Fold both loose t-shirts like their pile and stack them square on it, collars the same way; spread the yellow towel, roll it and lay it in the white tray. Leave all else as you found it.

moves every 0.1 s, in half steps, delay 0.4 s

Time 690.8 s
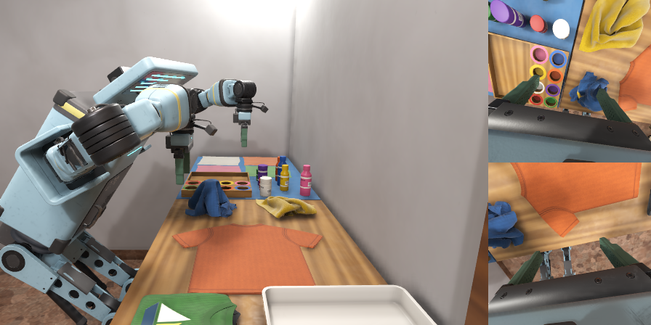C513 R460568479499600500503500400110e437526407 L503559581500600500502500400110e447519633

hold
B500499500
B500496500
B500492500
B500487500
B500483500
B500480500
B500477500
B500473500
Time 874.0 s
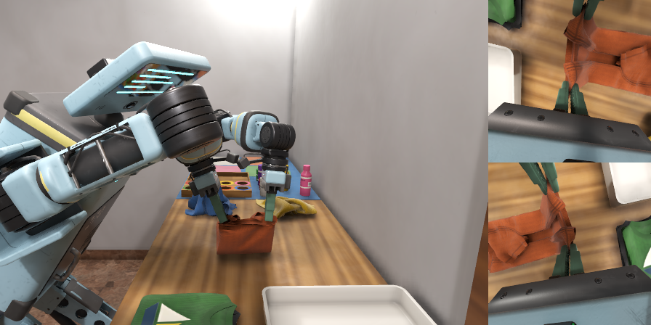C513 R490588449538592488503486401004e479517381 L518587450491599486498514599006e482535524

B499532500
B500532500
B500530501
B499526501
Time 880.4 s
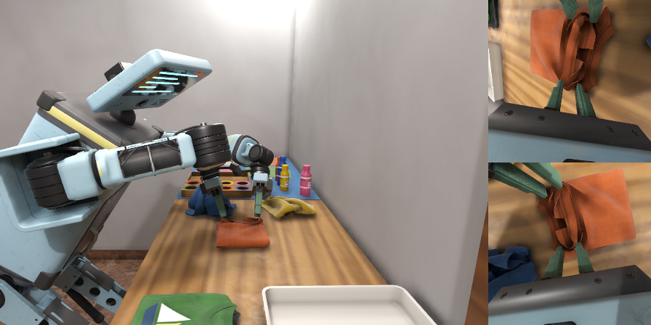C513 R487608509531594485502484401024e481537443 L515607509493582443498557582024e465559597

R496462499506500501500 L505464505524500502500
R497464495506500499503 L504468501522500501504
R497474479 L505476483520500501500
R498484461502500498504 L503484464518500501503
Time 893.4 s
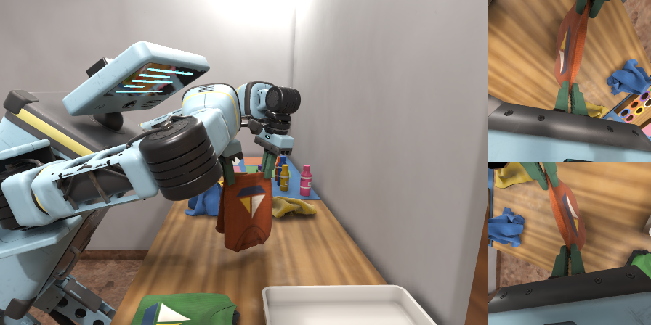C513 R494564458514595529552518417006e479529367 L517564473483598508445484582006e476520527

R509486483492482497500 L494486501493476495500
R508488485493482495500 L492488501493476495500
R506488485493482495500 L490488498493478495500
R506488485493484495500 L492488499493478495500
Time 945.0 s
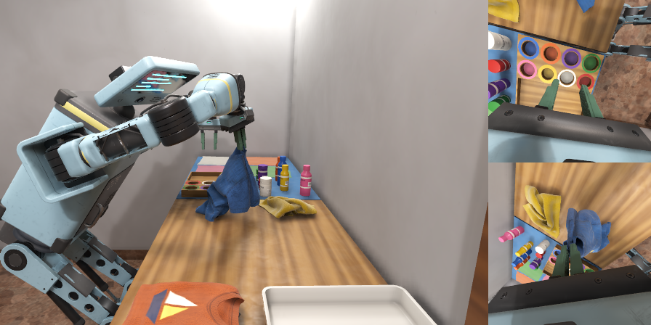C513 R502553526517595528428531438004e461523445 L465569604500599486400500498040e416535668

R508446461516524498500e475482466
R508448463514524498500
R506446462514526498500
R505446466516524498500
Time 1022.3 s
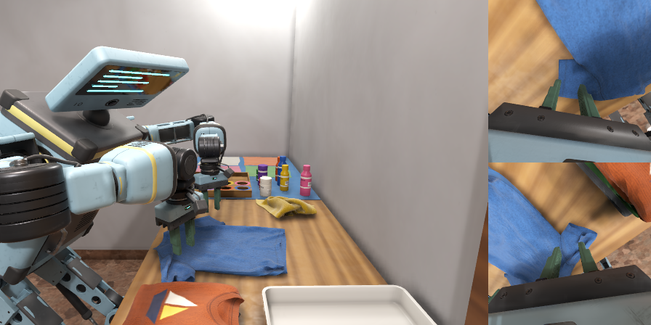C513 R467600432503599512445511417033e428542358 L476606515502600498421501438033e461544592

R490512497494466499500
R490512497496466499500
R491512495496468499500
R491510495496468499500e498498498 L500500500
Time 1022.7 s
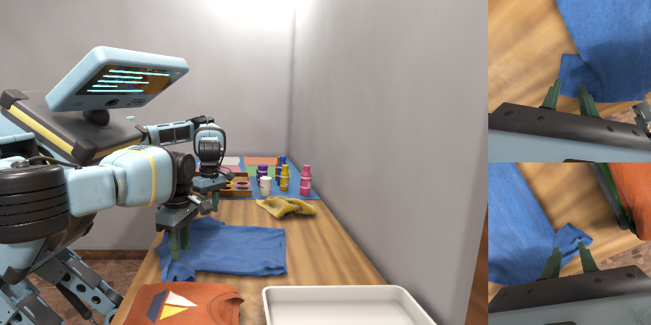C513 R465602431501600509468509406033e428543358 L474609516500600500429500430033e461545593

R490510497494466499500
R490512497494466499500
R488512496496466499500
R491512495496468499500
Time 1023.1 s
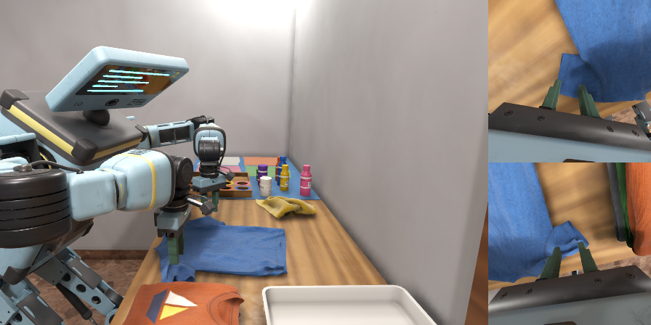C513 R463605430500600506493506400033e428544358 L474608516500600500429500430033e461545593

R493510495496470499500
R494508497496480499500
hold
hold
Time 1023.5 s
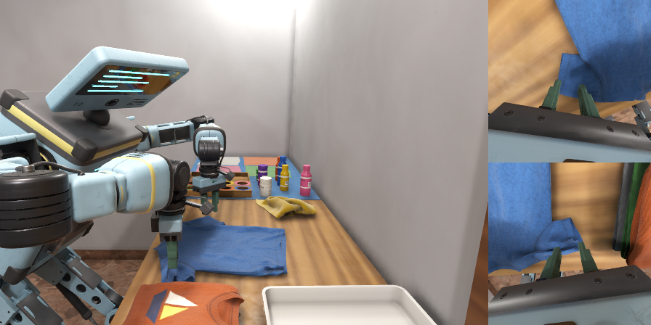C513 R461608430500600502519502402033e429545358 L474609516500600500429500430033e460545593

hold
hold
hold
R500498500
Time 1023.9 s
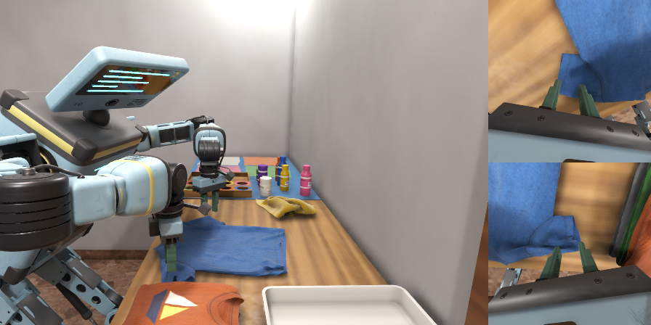C513 R460609429500600500533500406033e429545358 L474608516500600500429500430033e460545593

L498500500
hold
R498500500
hold
R500502500
R505508505 L502508500
R509514507 L502516500e503502494
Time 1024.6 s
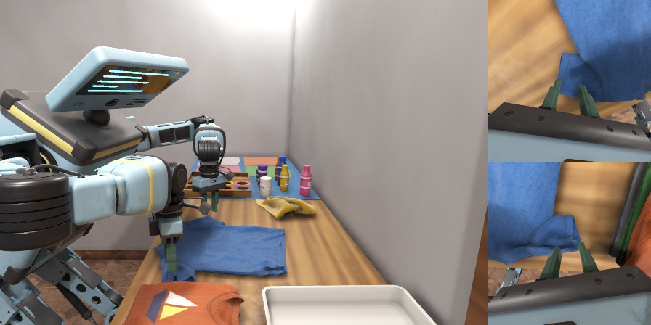C513 R460609429500600500533500406033e429545358 L474608516500600500428500430033e460545593

R511518510e513502510 L504520503e501502496
R511516508 L502518502
R507508505 L502510502
hold
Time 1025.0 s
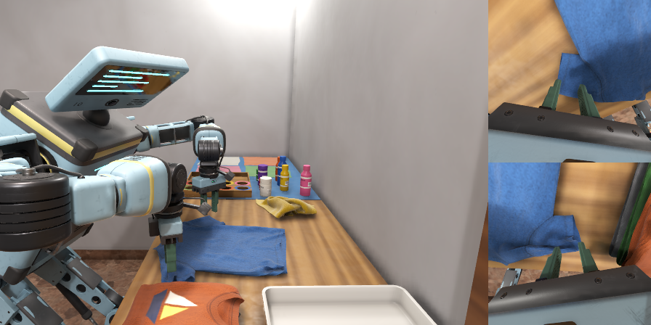C513 R460610429500600500533500405033e429546359 L474609516500600500429500430033e461545593

L500500500
hold
R500500500
R500506500 L500506500
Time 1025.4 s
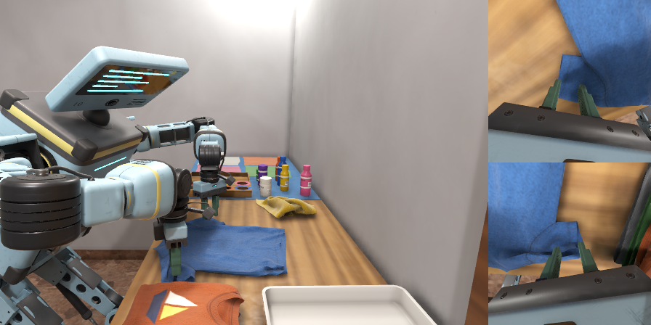C513 R462613431500600500533500406033e431546361 L474613517500600500428500430033e461546593

R500514500 L500512500
R500520500 L500516500
R500520500 L500514500
R500518500 L500514500
R500516500 L500512500
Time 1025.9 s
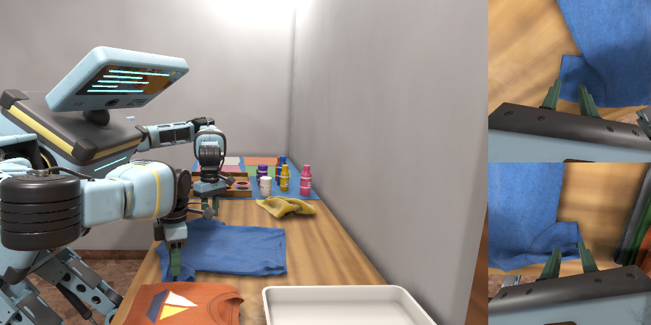C513 R462613431500600500533500406033e431547361 L474613517500600500429500430033e461546593

R502510500 L500508500
hold
R500504500
hold
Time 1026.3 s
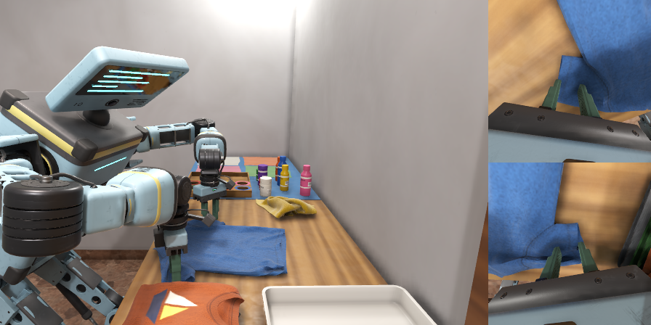C513 R462617431500600500533500406033e432549361 L474616517500600500429500430033e461548592

R500502500500500500495 L500502500502500500495
R500502502 L500502498
R500504502500500500495 L498502498500500500495
R499504504 L496502497
R499502504500500500495 L496502497500500500495
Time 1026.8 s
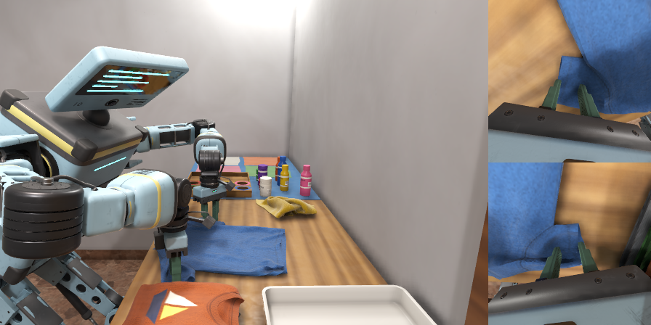C513 R462618431500600500533500406033e432550361 L474617517500600500429500430033e461548592

R497504504
R497504504500500500495 L498502498500500500495
L497502495
R497504504500498502496 L497502495500500502496
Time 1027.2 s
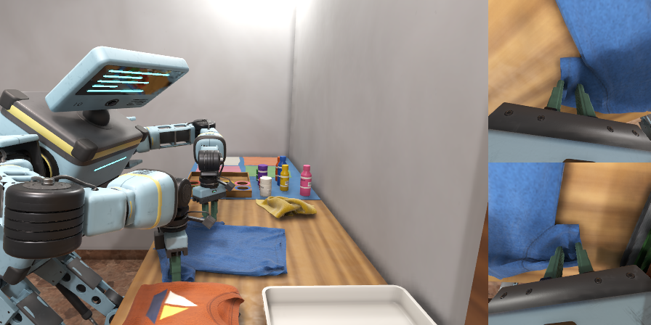C513 R462618431500600500533500405023e432550361 L474617516500600500429500430024e461548592

R497502506 L496502497
R499502506500500500497 L496502497500500500497
L496502497
R497504504 L497502495
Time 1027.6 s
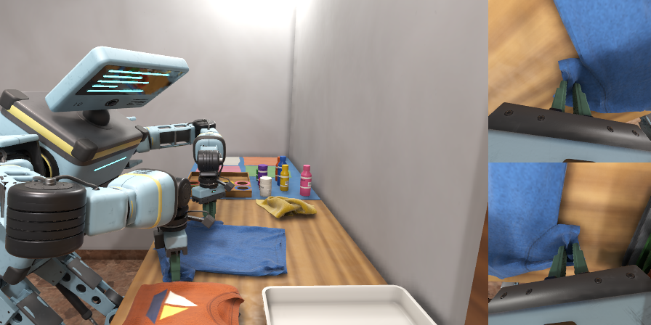C513 R461618432501600500533500405014e432550361 L474617516500600500429500430014e462548591

R497504504 L497502495
R497502506 L496502497
hold
L498502500
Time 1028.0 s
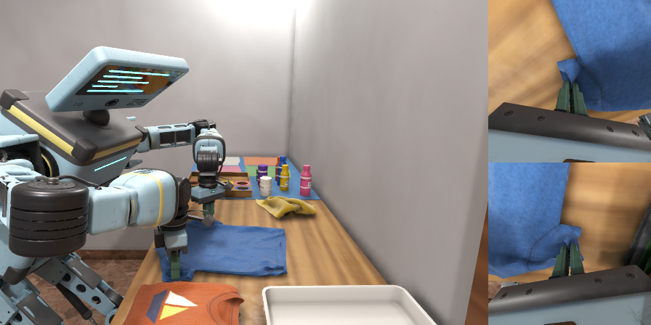C513 R461618433500600500533500406005e433550362 L473617515500600500429500430005e462548591

hold
hold
R500502500504500501500 L499492494504490501500
R500500500510500500500 L498480488508480499500
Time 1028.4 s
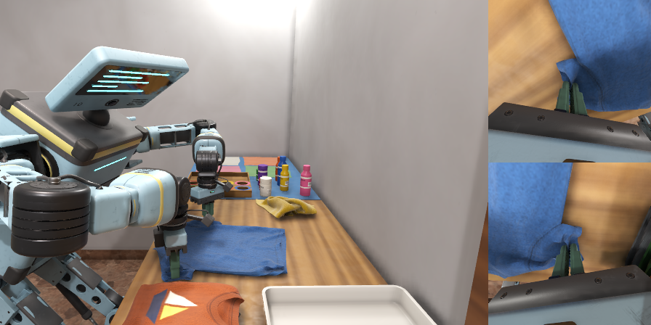C513 R461618434500600500533500406005e433550362 L473617515500600500429500430005e462548591

R498500498514500498500 L496470483510476498500
R498498500514500498500 L497468481510478498500
R500496500512500498500 L497466479510478498500e516468460
R500498500512500498500 L497466479510476500500
R500498500512500498500 L497466477510476500500
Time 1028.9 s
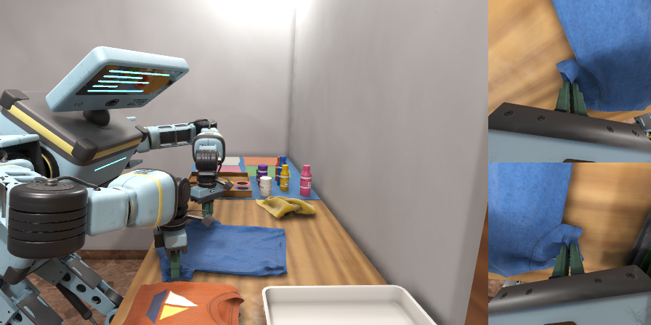C513 R461618434500600503533503406005e432550361 L472615514500600503434502425004e464547588

R500498500512500498500 L498468475510476498500
R500496500512500498500 L498468473510478498500
R500496498512500498500 L496470473510478500500
R500498500508500499500 L496474473510478500500
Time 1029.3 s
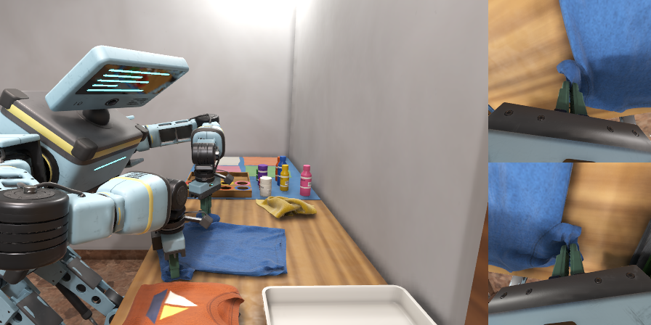C513 R461617434502599514533512406005e427552357 L472608509501599511448510415004e467541580

L496478471510476498500
L496482471510476498500
L496486471510478498500
L497492469510478498500
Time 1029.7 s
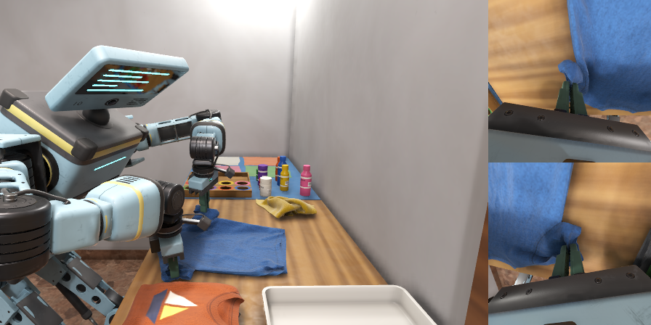C513 R461617433503597523533520408005e423553353 L471601504499598519463517409004e470536570

L497498469510476498500e504490450
L496502471509476497500e501490452
L496506473508478499500
L496508473510478500500
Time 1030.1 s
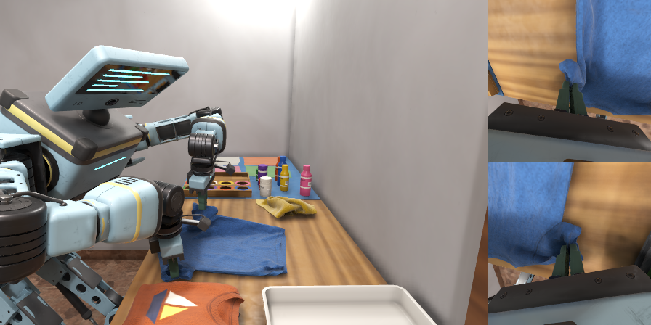C513 R461617434503597524533521408005e422553353 L470597498497596526480525405004e471533560

L496514473510476498500
L496518473510476498500
L496520475510478498500
L497522477509478497500
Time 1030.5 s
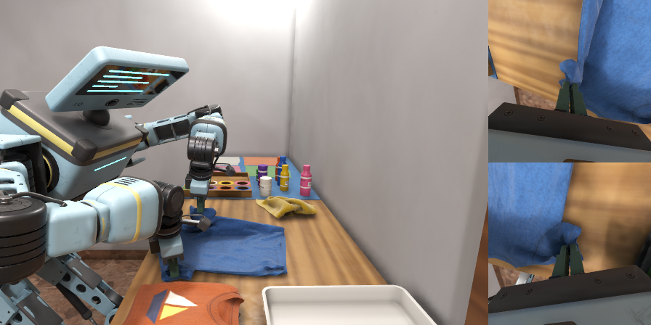C513 R461617434503597524533521408005e422554353 L469597491493594533497533405004e472532550

L497522479508476499500
L497524481510476500500
L497524481510478498500
L498522484510478498500
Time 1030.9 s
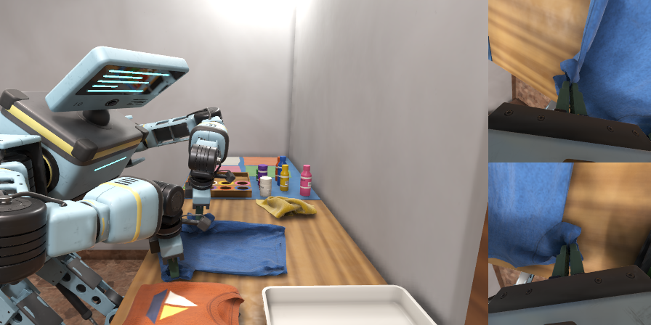C513 R461617434503597524533521408005e422554353 L468601485488591539514540410004e473534540

L498518488509478497500
L499512494506486499500
hold
hold
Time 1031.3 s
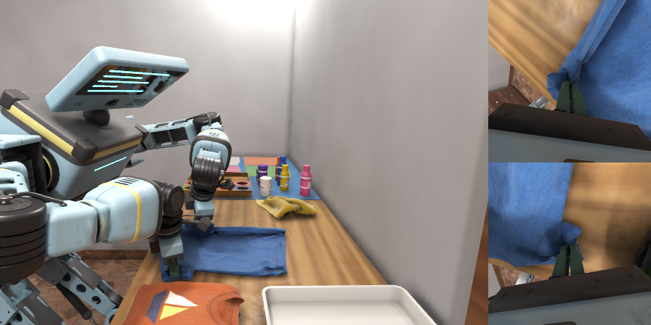C513 R461617434503597524533521408005e422554353 L468606481482589543530546417004e472538533

hold
hold
hold
hold
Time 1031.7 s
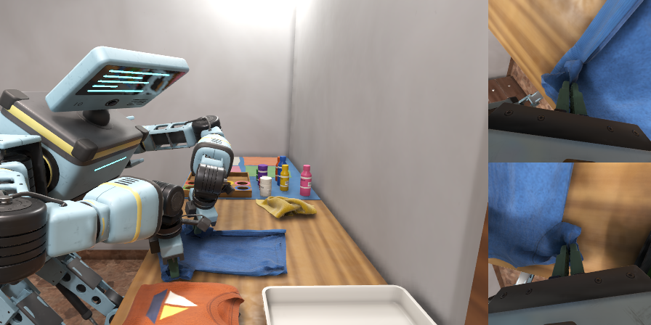C513 R461617434503597524533521408005e422554353 L467608479478586545539550423004e472540529

L499506496500498500500
L497512491502494502500
L496514489504492503500
L495512491504494503500
L497510493504494501500
L499508496504492501500
L499506496502492502500
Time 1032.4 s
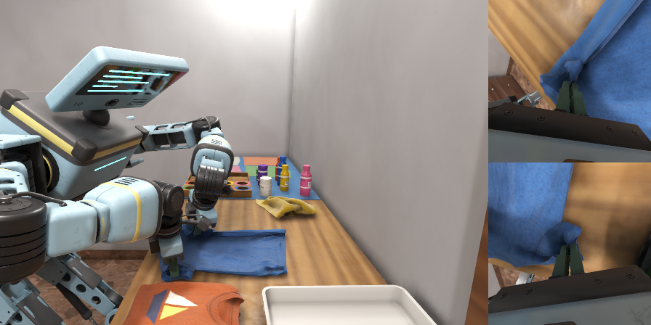C513 R461617434503597524533521408005e422554353 L467609478476586545540551424004e472541528

L499504496502494502504
hold
L498500498502498500508
L500500500500500500500e498492498
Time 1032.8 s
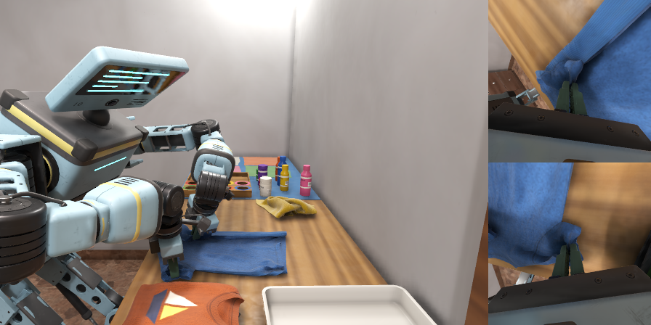C513 R461617434503597524533521408005e422554353 L467612477473585546543553427004e472544526

L500500500500500500507
hold
L500500498
L503498494
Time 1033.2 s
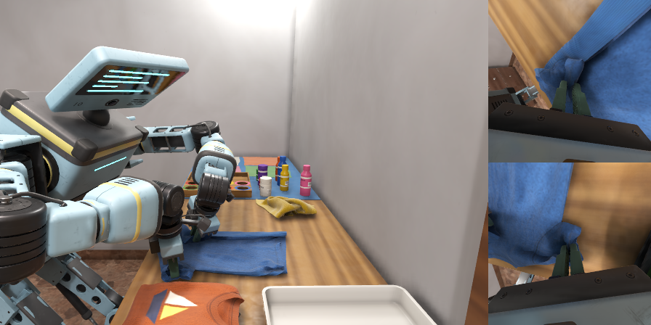C513 R461617434503597524533521408005e422554353 L466612476471584546545555429014e472545525

L506494489500500500504
L508490485
L511484481
L513476482
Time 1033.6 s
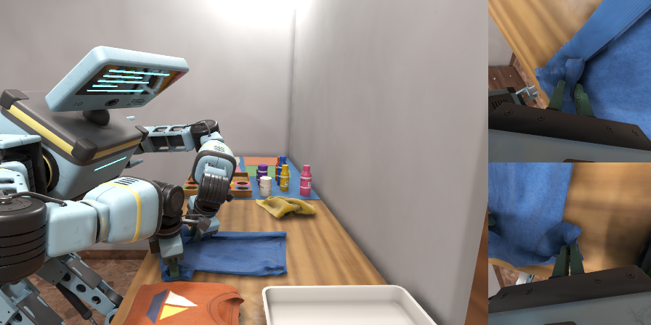C513 R461617434503597524533521408005e422554353 L466612476471584546545555429021e471544524

L511468481
L511458483
Re502500502 L512454486e490468484
L507468491e490470488
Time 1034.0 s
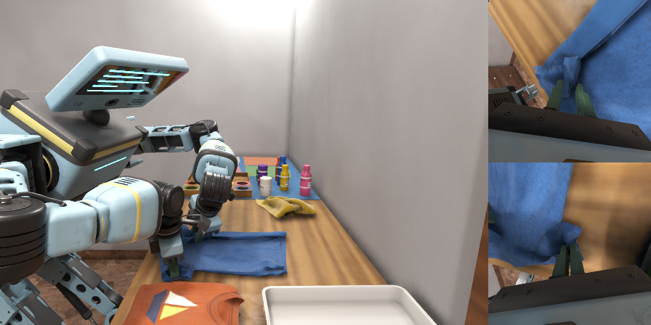C513 R461617434503597524533522408005e422554353 L468610473471584546545555429025e471543521

Le495486495
Re500496500
hold
hold
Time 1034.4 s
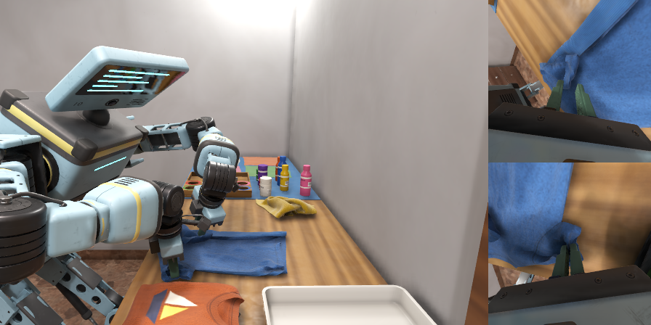C513 R461617434503597524533521408005e422554353 L471602469471584546545555429025e469539518

hold
hold
hold
hold
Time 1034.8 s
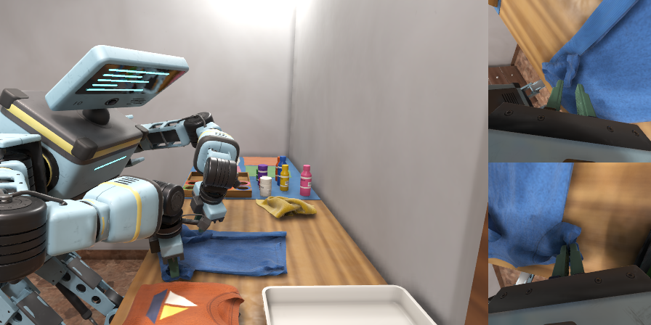C513 R461617434504597524533521408005e422553353 L471600469471584546545555429025e468537517

hold
L502498502498502500500
L512486514490506497500
L524474526485510492503
L529468533481514491500
L529472533481514491500
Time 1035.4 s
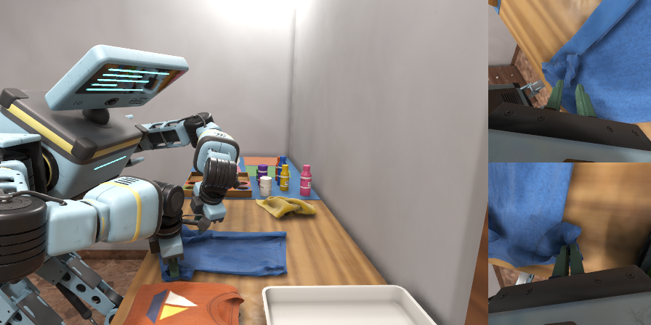C513 R461617434503597524533521408005e422553353 L471600469471584546545555429025e468537517

L532474531481514491500
L534476529481514491500
L536480530481514491500
L538484532481514491500
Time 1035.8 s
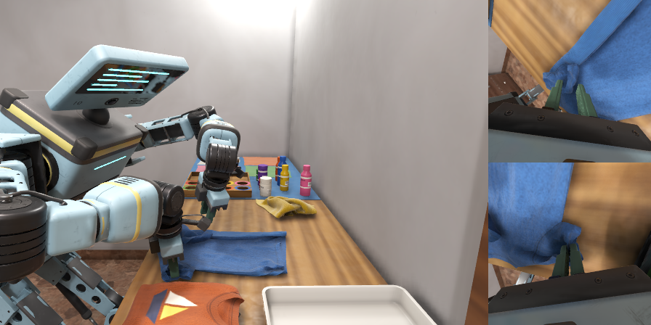C513 R461617434503597524533521408005e422553353 L476595475479590538541543420028e470532526

L538490530481512491500
L538494530481514491500
L540498530486516496500
L542500531490518498500
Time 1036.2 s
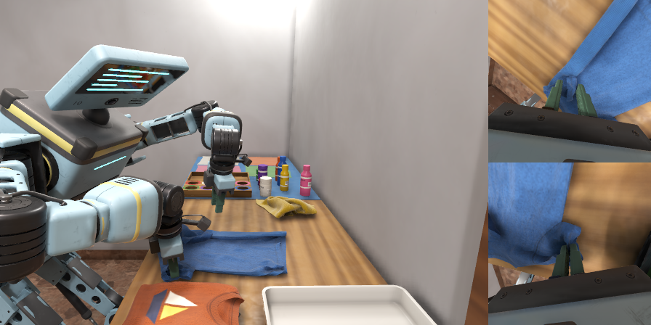C513 R461617434503597524533521408005e422553353 L483590481489596526535529411028e471528540

L544500529492518499500
L546500529492518499500
L546502527494520499500
L548504528494520499500
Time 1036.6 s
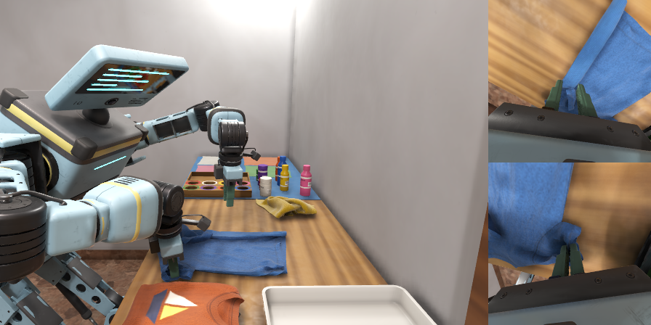C513 R461617434503597524533521408005e422553353 L492589488496599515525516405028e471528553

L550506528492518499500
L550506528492518501503
L552508528492520501500e500510512
L554508529492520499500
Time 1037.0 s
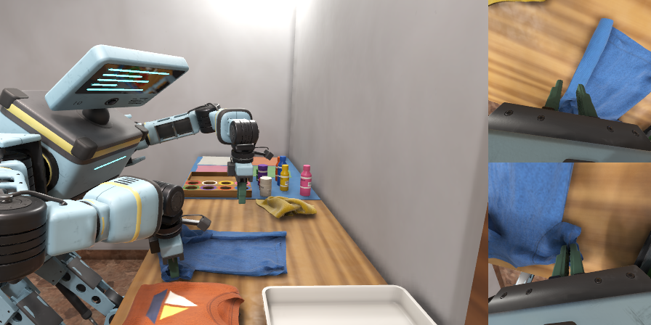C513 R461617434503597524533521408005e422553353 L502589494498599510511510401028e471531559

L556510529492518497500
L553512526494518499500
L532510517496512499500
L512504504
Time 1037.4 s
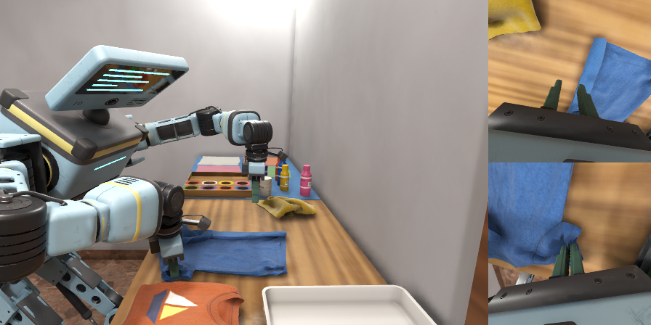C513 R461617434503597524533521408005e422553353 L513591500499600504497504400031e471534563

hold
hold
hold
hold
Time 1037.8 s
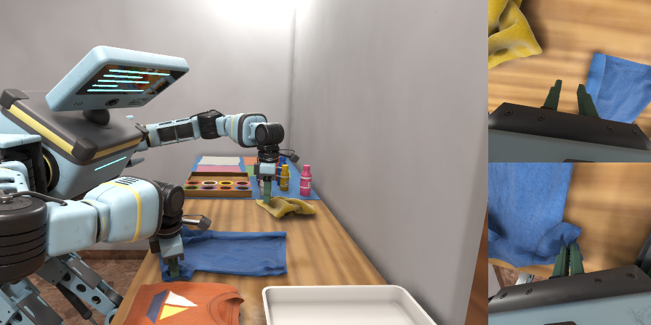C513 R461617434503597524533521408005e422553353 L522593504500600500486500401031e472537564

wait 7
L464500495500490500495
L429502487500480500491e489488535
L415500485498476500500e489484533
L418502483498476500496e490488527
L424504482498476500500e491488521
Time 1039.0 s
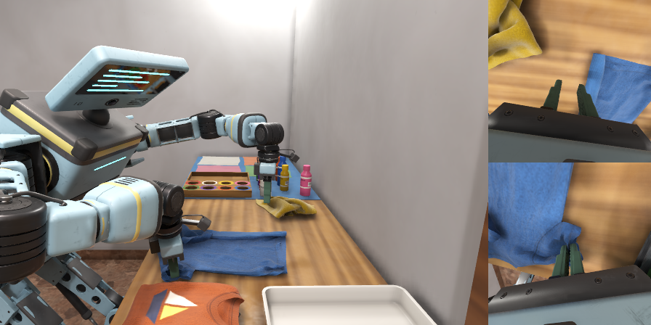C513 R461617434503597524533521408005e422553353 L522593504500600500487500401031e472537564

L428506483498476502495
L430506483498476502500
L432506482498476502497
L436506480498476500500
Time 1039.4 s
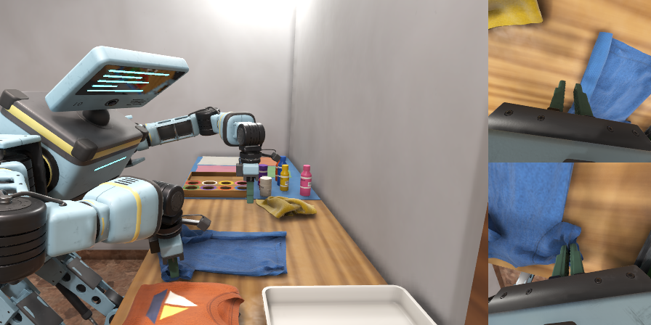C513 R461617434503597524533521408005e422554353 L506593501501600499503499400018e469535571

L441508479498476500500
L444510479498476500500e500486490
L448510480498476502491
L452510481498476502500
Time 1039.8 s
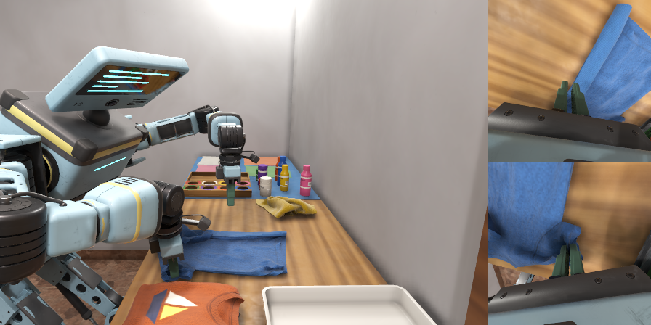C513 R461617434503597524533521408005e422554353 L490594498501600498521498402009e468533573

L455512479498478500500
L457516477498482500500
L458520473500486500500
L460526472500488500500
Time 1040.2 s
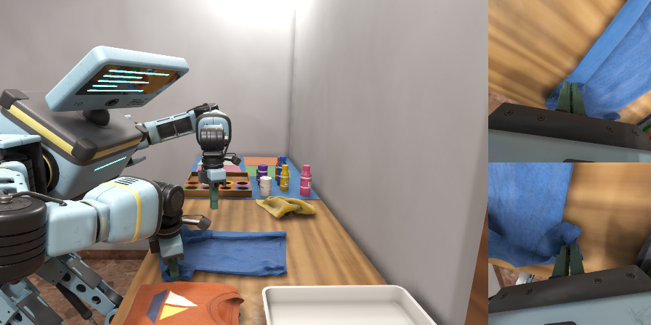C513 R461617434503597524533521408005e422553353 L478596493502600497538497408000e468531571

L464530470498488500500
L473532478498488500500
L482534485498488500500
L491532493e504510484
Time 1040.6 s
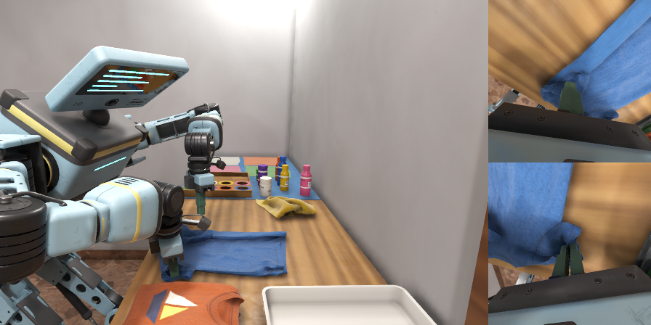C513 R461617434503597524533521408005e422553353 L468600488502600497551496414000e469531567

L496532497
L500530500
L500528500
L500518500
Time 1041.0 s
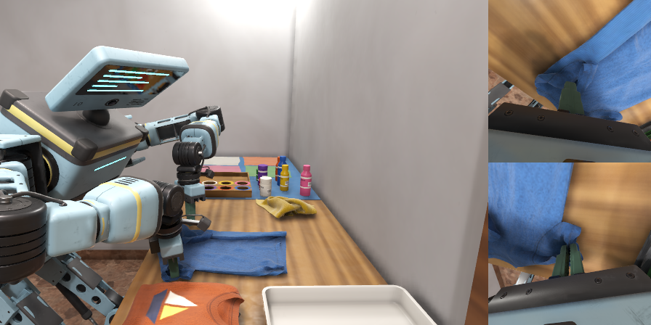C513 R461617434503597524533521408005e422553353 L462606483503600496558495419000e471534561

hold
L500500500
hold
hold
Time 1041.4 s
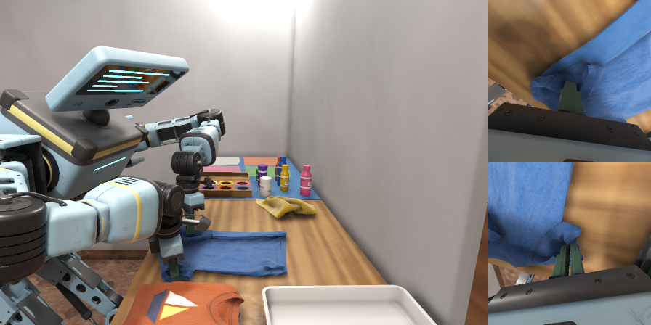C513 R461617434503597524533521408005e422554353 L462613483503600496559495419000e472537559

hold
L500506500
L500512500
L500514500
L502512500
L500508500
hold
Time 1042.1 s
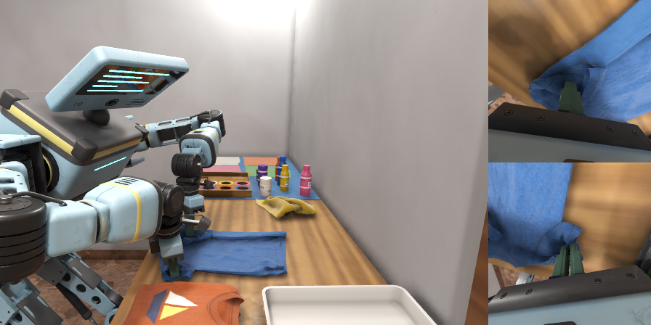C513 R461617434503597524533521408005e422553353 L462614483503600496559495419000e473537559

hold
hold
L502502498500500500510
L505502495500500500515
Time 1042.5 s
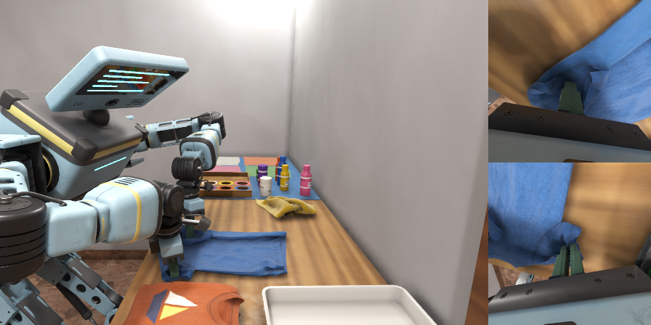C513 R461617434503597524533521408005e422554353 L462617483503600496559495419000e473539559

L505502493
L503504492500500500507
L505502493
L505502495500500500507
L505502493
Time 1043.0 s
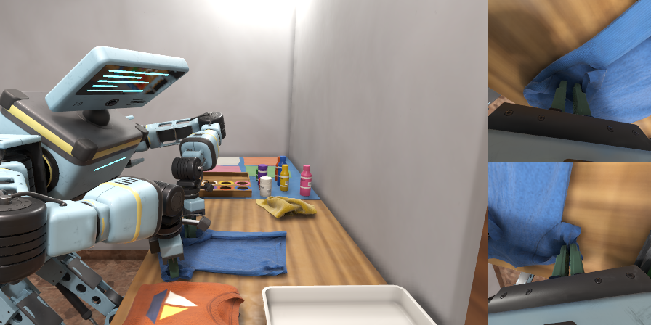C513 R461617434503597524533521408005e422554353 L463616482503600496559495419015e473539558

L503502492500500500507
L505502493
L505504495500500500508
L505502493
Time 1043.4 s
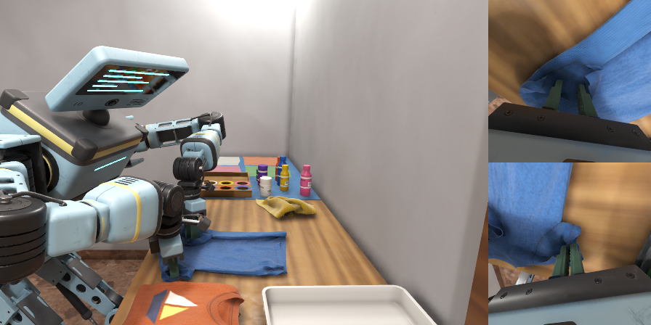C513 R461617434503597524533521408005e422554353 L464616481503600496559495419029e473539557

L505502493500500500507
L505502493
L505502493498500500507
L505502493
